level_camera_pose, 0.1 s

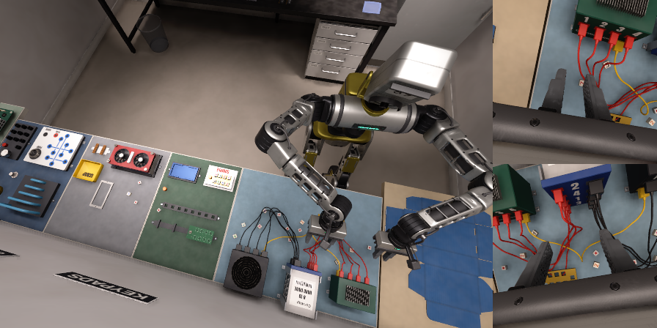R 212 859 17, -10 90 -43, -98 -1 22, 63. L 443 908 -31, -10 89 -44, -98 0 22, 24. Base. Camera 1935, -5 94 34, 100 5 0
R553715254490590457402499522063 L611727242490589456402500522024 B500500500

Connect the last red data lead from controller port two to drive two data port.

R551717262490590457402499520072 L621725249491590457402499520054
